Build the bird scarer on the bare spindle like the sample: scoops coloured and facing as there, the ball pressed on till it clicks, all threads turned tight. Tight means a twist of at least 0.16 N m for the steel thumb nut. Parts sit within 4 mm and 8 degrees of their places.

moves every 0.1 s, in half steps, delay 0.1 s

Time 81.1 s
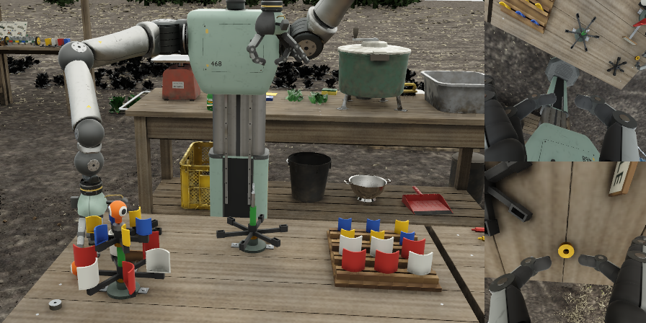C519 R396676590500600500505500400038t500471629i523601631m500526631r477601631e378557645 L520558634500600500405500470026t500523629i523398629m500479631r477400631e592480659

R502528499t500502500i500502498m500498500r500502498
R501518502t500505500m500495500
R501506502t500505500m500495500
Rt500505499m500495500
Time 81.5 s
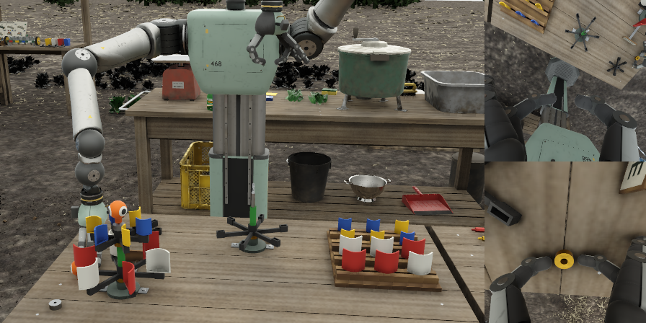C519 R396682589500600500506500400035t500472629i523601631m500525631r477600631e381561644 L520558634500600500405500470026t500523629i523398629m500479631r477400631e592480659

Rm500495500
Rt500503500m500495500
Rt500503500m500495500
Rt500503500m500495500
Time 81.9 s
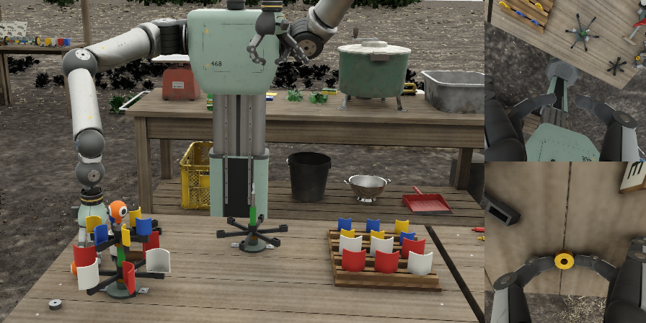C519 R396682589500600499506499400025t500476629i523601631m500519630r477600631e380561644 L520558634500600500405500470026t500523629i523398629m500479631r477400631e592480659

Rt500500499m500498499
Rt500502498i500499500m500496497r500500499
R501498504t500503498i500496504m500494497r500496503
R501484504i500493506m500494497r500493505
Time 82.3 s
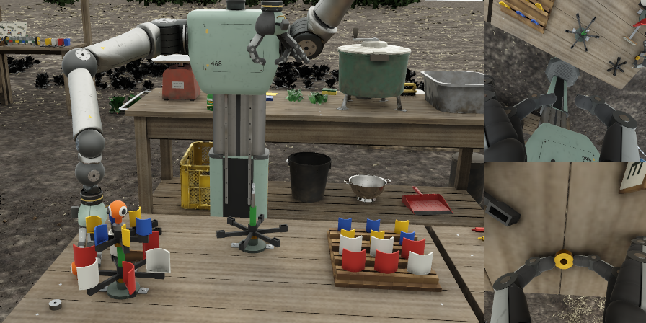C519 R396682589500600499506499400023t500477629i523600631m500517630r477600632e380561644 L520558634500600500405500470026t500523629i523398629m500479631r477400631e592480659

R501466504502500499500t500505499i500492506m500493498r500493506
R502432501i500493505r500495504e488460502
R508402500502498499500i500495504r500498501e484438509
R519380500500496500500i500494504m500492497e481430508
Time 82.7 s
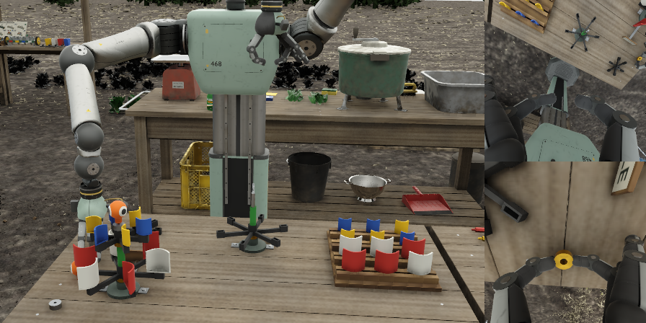C519 R396675589500600499506499400022t500478629i523592638m500517630r477591639e378557645 L520558634500600500405500470026t500523629i523398629m500479631r477400631e592480659

R532376503500492500500r500499501e488432508 Le497502497
R551384503502486499500i500497502r500496502e502440499
R572392503502482499500e517444488
R593410503502476499500
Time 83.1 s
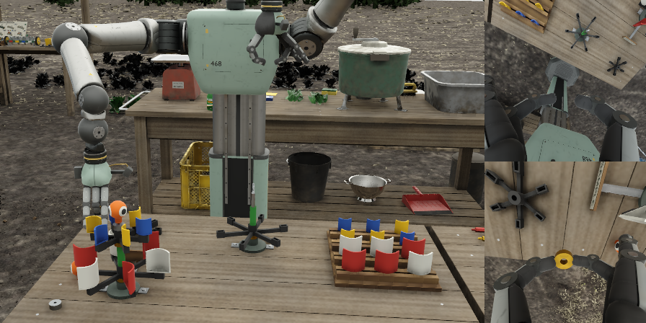C519 R403650589500600499512499401021t500478629i523587641m500517631r477589640e374542648 L520558635500600500405500470026t500523629i523398629m500479631r477400631e592480659

R606430505500472500500r500496502
R616450504500468500500r500495502
R625466505500466500500e569478452
R628476507502466499500r500496502e575480452
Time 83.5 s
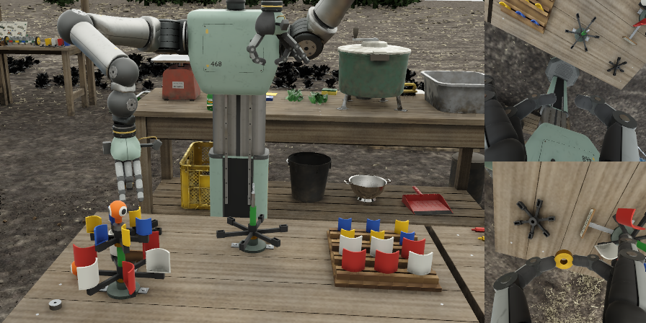C519 R425634590500600499533499405021t500478629i523587641m500517631r477583643e382533643 L520558634500600500405500470026t500523629i523398629m500479631r477400631e592480659

R628478507502466499500r500497501e580484454
R628478507500466500500e587488457
R627476505500466500500e593486461
R625478505499466498500
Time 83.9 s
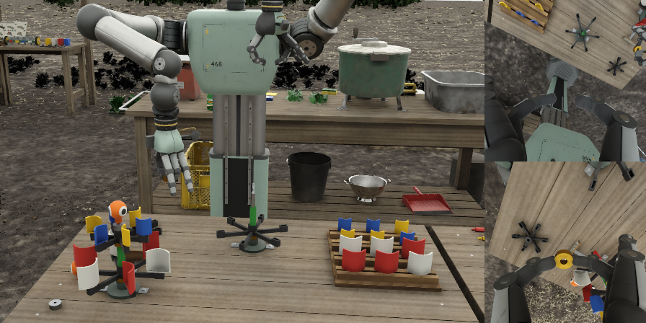C519 R452629591500600500556500417021t500478629i523587641m500517631r477578645e399529633 L520558634500600500405500470026t500523629i523398629m500479631r477400631e592480659

R628478507499466498500
R626480507499466498500
R626480507499466498500e610492483
R621486507500468500500e614494490
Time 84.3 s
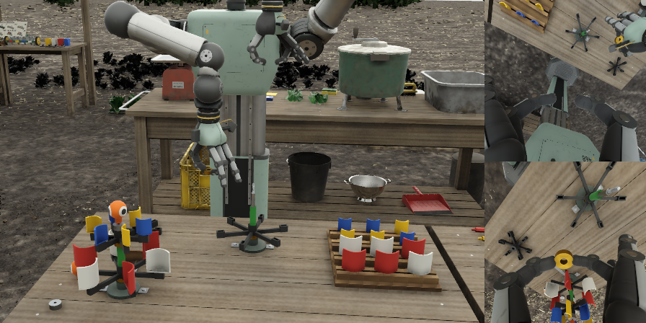C519 R480625592500600500575500434021t500478629i523587641m500517631r477578645e420528627 L520558634500600500405500470026t500523629i523398629m500479631r477400631e592481659

R615494507500468500500e610500498
R588506507499476498500e586508501
R554516504499486498500
R521518502499492498500
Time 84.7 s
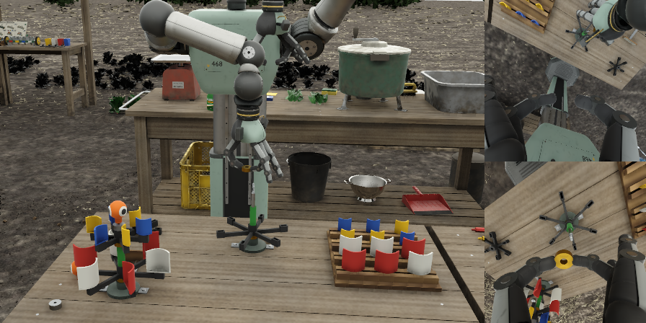C519 R504624593500600500588500452021t500478629i523587641m500517631r477578645e443527626 L521558634500600500405500470026t500523629i523398629m500479631r477400631e592480659

R501514502
R496510501
R497508503
hold
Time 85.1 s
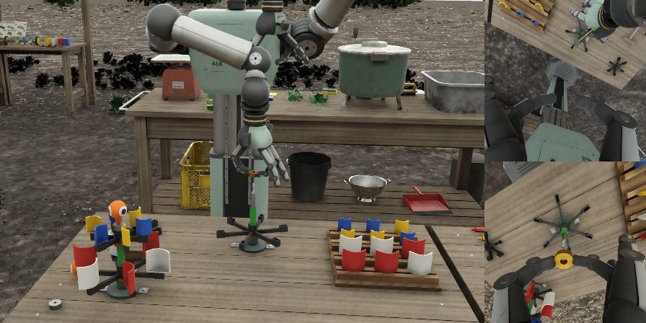C519 R507628593501600500589500455021t500478629i523587641m500517631r477578645e446529626 L520558634500600500405500470026t500523629i523398629m500479631r477400631e592480659

hold
hold
hold
hold
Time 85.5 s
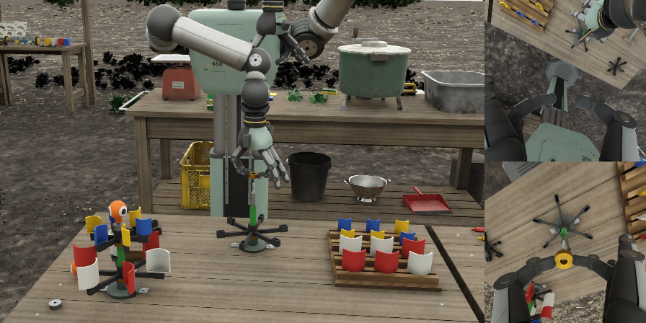C519 R507628593501600500590500455021t500478629i523587641m500517631r477578645e446530626 L520558634500600500405500470026t500523629i523398629m500479631r477400631e592480659

hold
hold
R497498503
hold
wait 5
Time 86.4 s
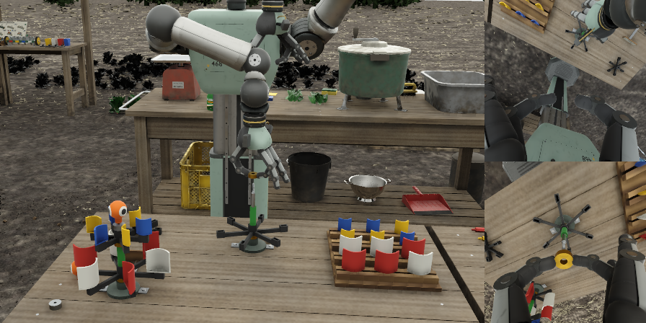C519 R507628593501600500589499455021t500478629i523587641m500517631r477578645e445530625 L520558634500600500405500470026t500523629i523398629m500479631r477400631e592480659

R497508505498500501500
R499520509
R499530509
R500536506
R499536502
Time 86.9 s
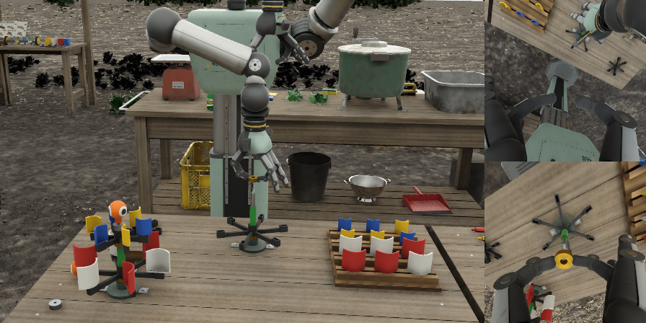C519 R507632594500600500589499455021t500478629i523587641m500517631r477578645e446532625 L520558634500600500405500470026t500523629i523398629m500479631r477400631e592480659

R497534503
R497524503
R499520504
R499522502
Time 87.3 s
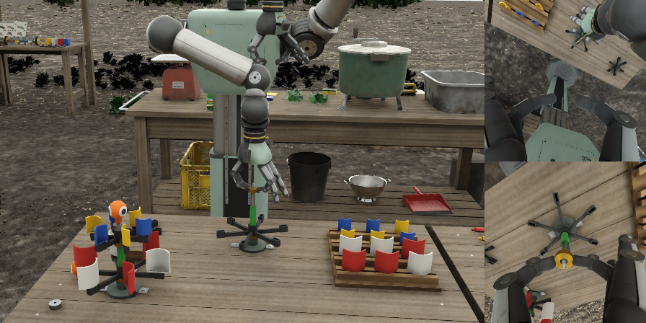C519 R507640594500600500589500455021t500478629i523587641m500517631r477578645e447538625 L520558634500600500405500470026t500523629i523398629m500479631r477400631e592480659

R497530503
R497536503
R499538502e510522499
R499528502
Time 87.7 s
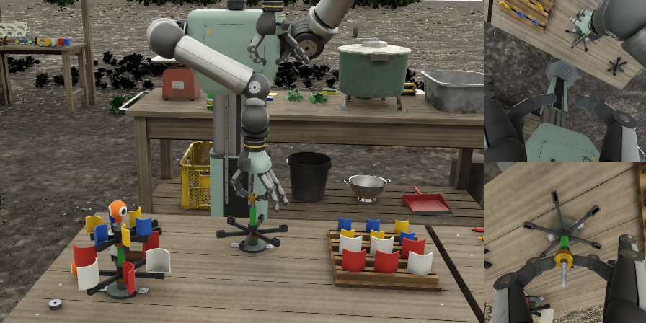C519 R507647594500600500589500455021t500478629i523587641m500517631r477578645e448543624 L520558634500600500405500470026t500523629i523398629m500479631r477400631e592480659

R497514503
R497504503
hold
hold
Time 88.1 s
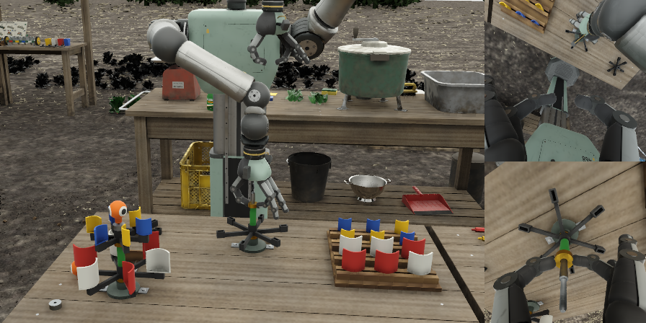C519 R507651594500600500589500455021t500478629i523587641m500517631r477578645e449544624 L520558634500600500405500470026t500523629i523398629m500479631r477400631e592480659

R499498502 Lm500499500
Lt500506506i500504503m500493505r500501500
Lt500521516i500513510m500477515r500509507
Lt500536518i500522515m500459517r500516511
Lt500545510i500524514m500455509r500521511
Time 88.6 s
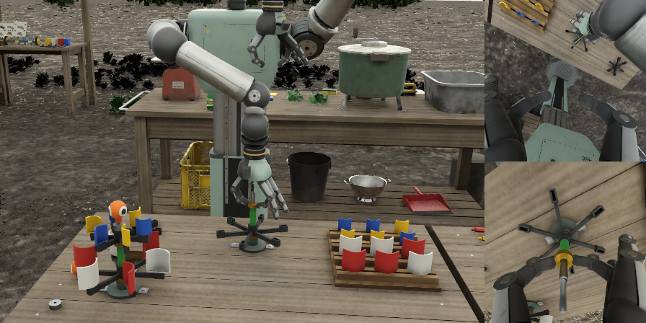C519 R507651594500600500589500455021t500478629i523587641m500517631r477578645e449544624 L520558634500600500405500470050t500533639i523404634m500466641r477406637e592480659

Lr500515507
Lt500522497m500484498
Li500504502r500503501
Lt500505499
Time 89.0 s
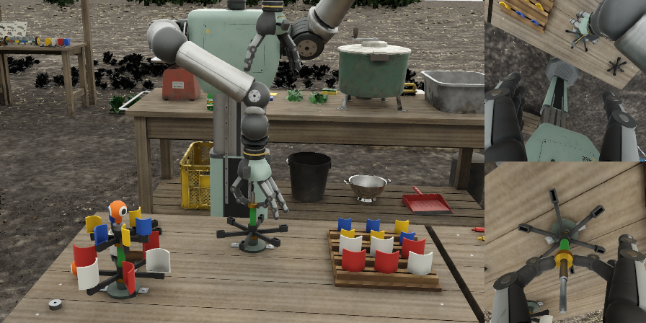C519 R507651594500600500589500455021t500478629i523587641m500517631r477578645e449544624 L520558634500600500405500470126t500572646i523425646m500427646r477425646e592480659

Rt500503499m500494497 Lr500501500
Rt500501500m500498499
Rt500499500m500501500
hold
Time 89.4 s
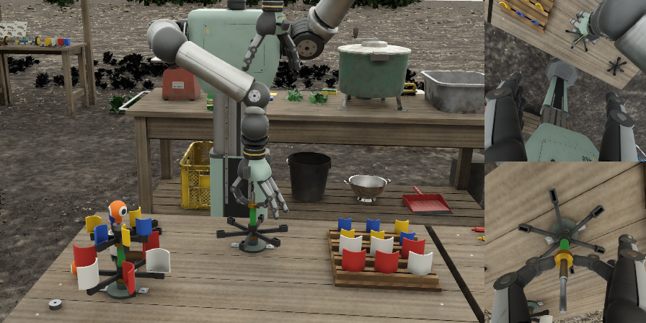C519 R507651594500600500589500455023t500477629i523587641m500518631r477578645e449544624 L520558634500600500405500470126t500576645i523426647m500426646r477426647e592480659

Rt500499500m500501500
Rt500499500
Rt500497500i500501499m500503500r500502499
Rt500493500i500506496m500508499r500509496
Rt500494500i500509494r500514493
Rt500497500i500509493m500505500r500514492
Rt500501500i500506495r500513491
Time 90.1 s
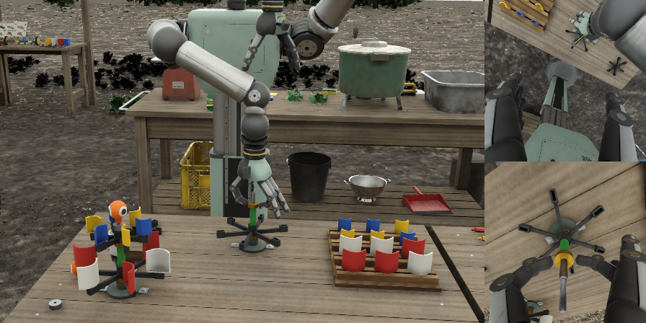C519 R507651594500600500589500455035t500472629i523592638m500524630r477585641e449544624 L520558634500600500405500470126t500576645i523426647m500426646r477426646e592480659

Ri500504497r500512491
R497496503 L499500502500498500500t500498500i500502500m500502500r500502500
R497482503i500505496 L501504498500492500500t500494500i500505500m500506500r500506500
R496460499i500504496r500502498 L505512490498482501500t500491500i500508500m500509500r500509500
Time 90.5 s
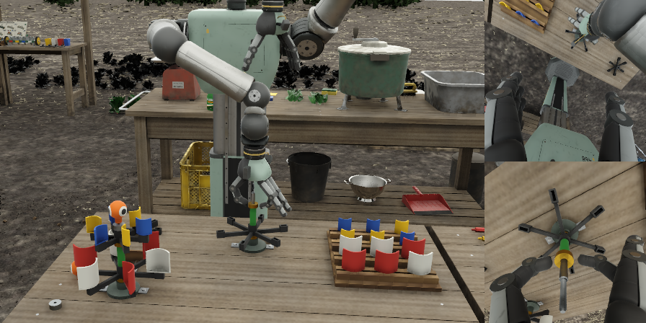C519 R507650594500600500589500455036t500472629i523597634m500526631r477601630e448543624 L520558634500600500405500469126t500575645i523427647m500427647r477427647e592481659

R486430490499506498500i500504496 L511522480498468501500t500490500i500510500m500510500r500510500
R470412478499514498500 L515530474498456501500t500490500i500510500m500510500r500510500
R436430457500524494500i500502498e441462499 L517534468498448501500t500492499i500510499m500510500r500511500
R405458443501532491500e418478500 L520540463498440501500t500493499i500510499m500511500r500511500
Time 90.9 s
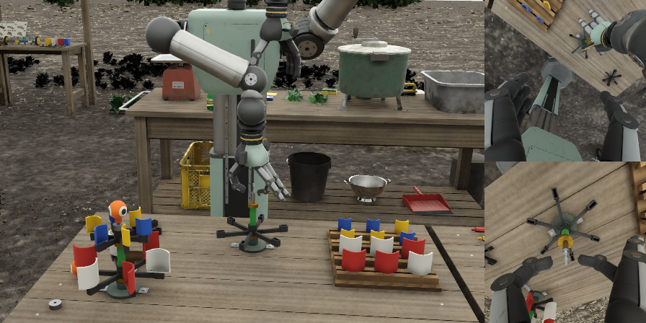C519 R503635590502600499586498449036t500473629i523597634m500526631r477602629e440534624 L524564629499600499416499445106t500563646i523439647m500439647r477440647e594485655

R381474459502526493500e403484505 L521544458496436501500t500494499i500510500m500512500r500512500
R372472485501516498500i500504497 L522544456496436501500t500494500i500511500m500512500r500511500e510526478
R368468507 L525544459496434501500t500493500i500511500m500511500r500512500e506514486
R374466518502502499500 L526542461496434501500t500492500i500512500m500511500r500512500e501508491
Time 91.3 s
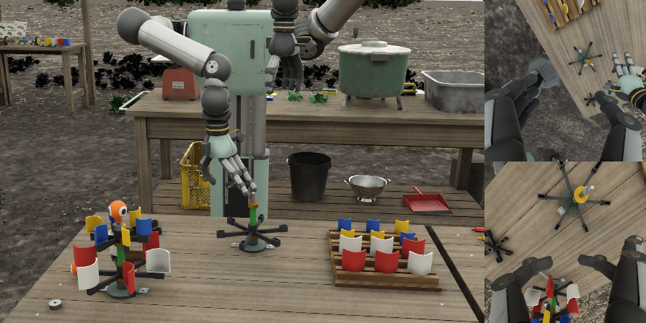C519 R481630583506600499577495436036t500473629i523595635m500526631r477602629e422531626 L528572620499600497446498416088t500557645i523450647m500451647r477452647e596489651

R376464526i500504496 L526542461495436504500t500491500i500512500m500512500r500512500e504516486
R372462527502500501500i500504496 L525544459495436504500t500490500i500512500m500512500r500512500
R375460524503502503500 L524544457497436503500t500490500i500512500m500512500r500512500
R375458522503506503500 L526546456497434505500t500490500i500512500m500512500r500512500
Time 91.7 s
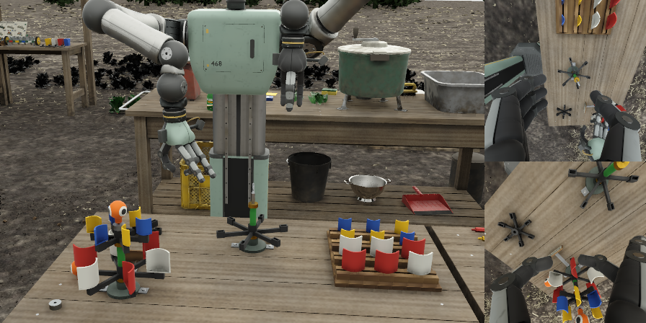C519 R454622587506600500576495436036t500473629i523599633m500526631r477602629e399525634 L534582611499600494491494401067t500549645i523464647m500465647r477465647e598493649

R380456518501514504500 L524544457497436505500t500490500i500512500m500512500r500512500
R379450516502522506500e439476554 L527546458497434505500t500489500i500512500m500512500r500511500
R388448511502532506500e458474546 L526542461495434506500t500489500i500505500m500506500r500505500
R399452504500540506500e472466540 L527544458495434506500t500488500i500505500m500505500r500505500
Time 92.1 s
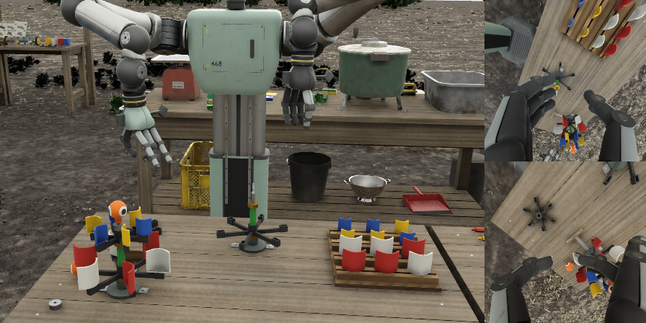C519 R427613591504600500570498428036t500473629i523599633m500526631r477602629e382520646 L539592601499600493539494408042t500538645i523477647m500478647r477479647e601501644

R429480501500532506500e489478520 L527544458495436506500t500487500i500504500
R460504500499520504500 L528544456495436506500t500487500
R485512500 L528544456498436507500t500497499m500502499r500502499
R496504501501502502500 L526544456499434509500t500495498i500504499m500504499r500503499
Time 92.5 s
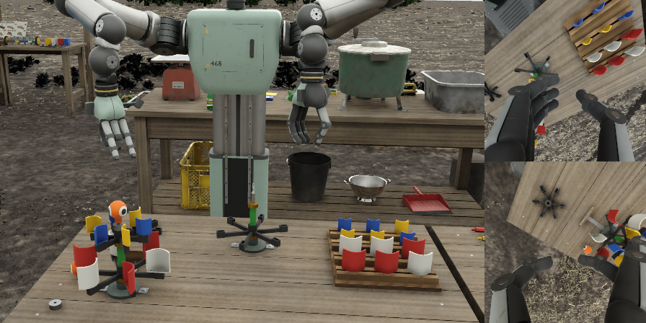C519 R411608591501600500552499414036t500473629i523599633m500526631r477602629e377516653 L545602591499599490578494438024t500525645i523483647m500483647r477483647e602508640

L527544458496436507500t500497500i500500499m500501500r500500499
L528544460496436507500t500498500i500501500r500501500
L527544458497436509500t500495499i500502500m500501500r500502500
L525544459497436509500t500499500i500499501m500499500r500499501e497534484
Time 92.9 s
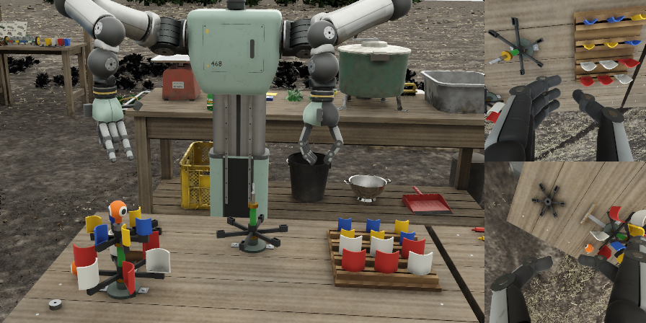C519 R411609591500600500551500414036t500473629i523599633m500526631r477602629e377516653 L551612581499599488598499482018t500521645i523485646m500485647r477485646e603516636

L525542459497436509500i500499500e493530483
L525542459497436509500t500499500
L526544456497436509500t500499500
L527546458497436509500i500499500
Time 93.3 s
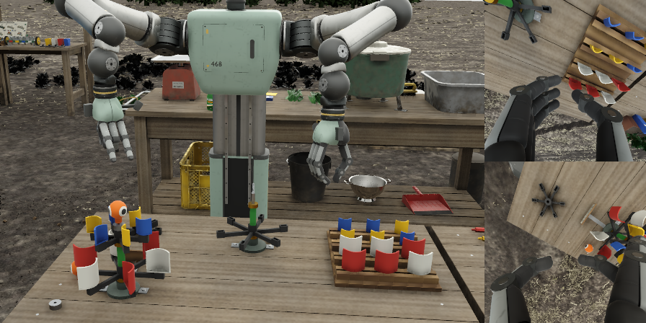C519 R411609591500600500551500414036t500473629i523599633m500526631r477602629e377516653 L557623570499599485593507536018t500519644i523484646m500484647r477484647e603526632

L527544458497436511500
L527544458497436511500
L525546459497438511500e486538483
L525548459497438511500e485536484
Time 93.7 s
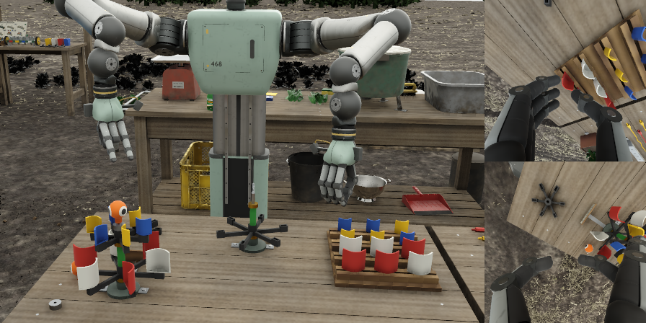C519 R411609591500600500551500414036t500473629i523599633m500526631r477602629e377516653 L562632562498599484569513571017t500518644i523484646m500484647r477484647e602533630

L524550461497440511500e482542482
L522550464497442511500e483544484
L520548469497450509500
L517546474497458509500
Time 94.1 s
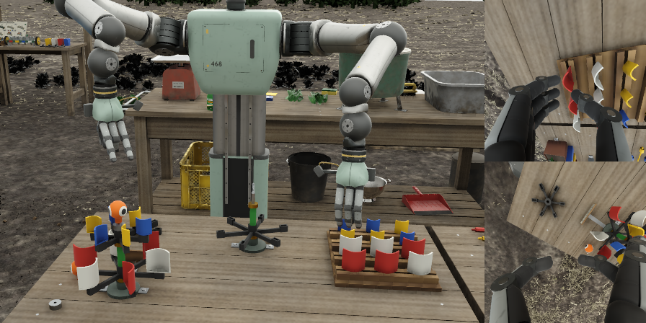C519 R411609591500600500551500414036t500473629i523599633m500526631r477602629e377517653 L568643553498598482531518593017t500518644i523483646m500484647r477484647e599541627

L510536486497474505500
L505526496499488502500
L500512500
hold
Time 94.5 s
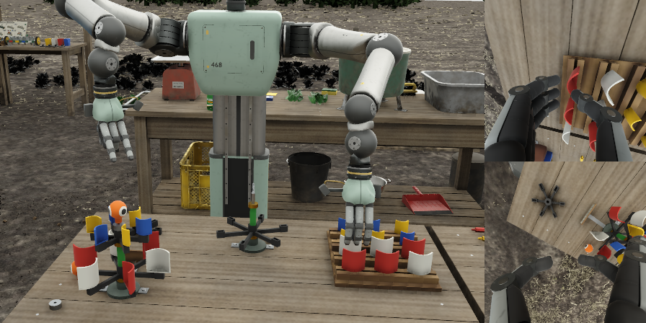C519 R411609591500600500551500414036t500473629i523599633m500526631r477602629e377517653 L570652548498598480509520598017t500518644i523483646m500484647r477484647e597548625

hold
hold
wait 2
R503500503
hold
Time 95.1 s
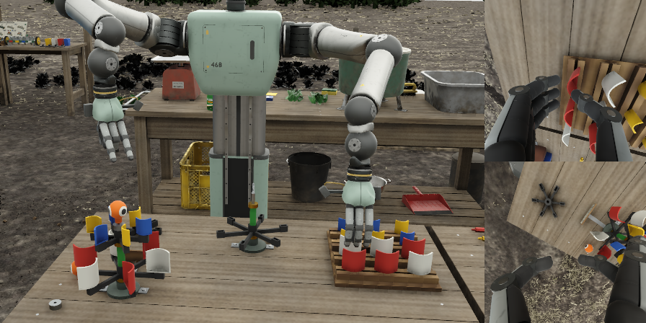C519 R411609591500600500551500414036t500473629i523599633m500526631r477602629e377517653 L570652548498598480509520598017t500518644i523483646m500484647r477484647e597548625

hold
R501498502
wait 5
L501510502
L502522501498500499500
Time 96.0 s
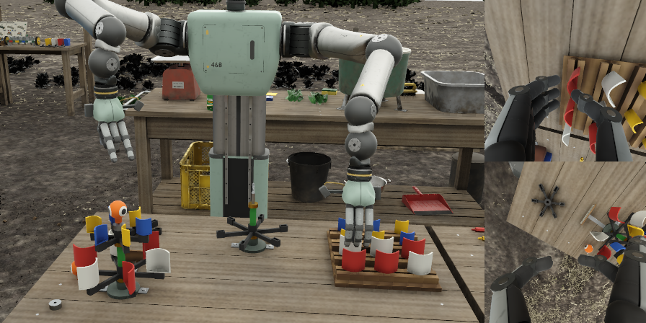C519 R411609591500600500551500414036t500473629i523599633m500526631r477602629e377517653 L570652548498598480509520598017t500518644i523483646m500484647r477484647e597548625

L502532501
L500534500
L499532502
L499524502i500501500m500502500r500502500
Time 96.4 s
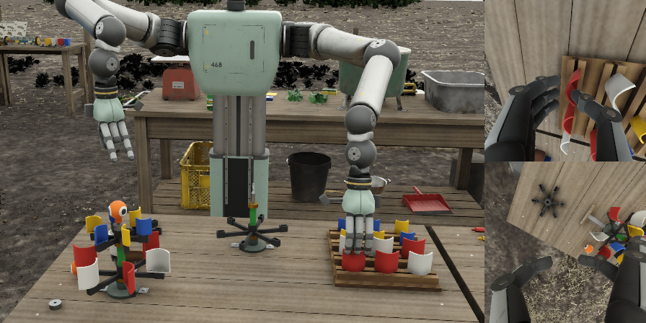C519 R411609591500600500551500414036t500473629i523599633m500526631r477602629e377517653 L571659548498598479509521597017t500518644i523483646m500484647r477484647e595552624

L499514504t500496501i500505500m500505500r500505500
L501504502
Lt500496500i500505500m500505500r500506500
Lt500495500i500505500m500505500r500506500
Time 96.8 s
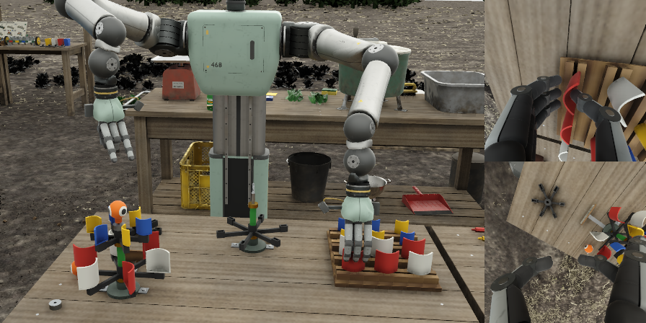C519 R411609591500600500551500414036t500473629i523599633m500526631r477602629e377517653 L571663548498598479509521597010t500516645i523487647m500488647r477488647e594555624

Lt500495500i500505500m500505500r500506500
Lt500495500i500505500m500505500r500506500
Lt500495500i500505500m500505500
L499494504t500499500i500501500m500501500r500501500
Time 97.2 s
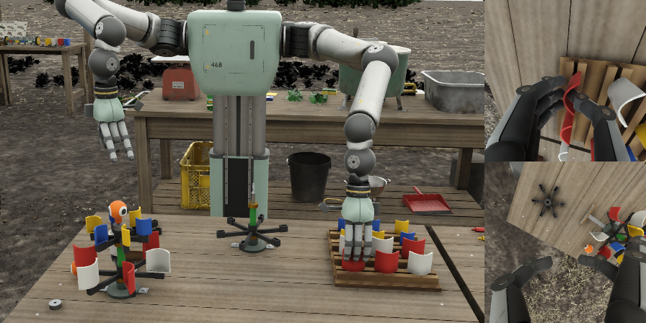C519 R411609591500600500551500414036t500473629i523599633m500526631r477602629e377517653 L571663548498598479509521597002t500512645i523492647m500492647r477494647e594555624

L499482504t500494497i500502499m500504498r500503498
L499468502t500488494i500504497m500507496r500505497e497480497
L493448504499514496500t500485492i500506497m500509495r500507496
L484436509500532492500
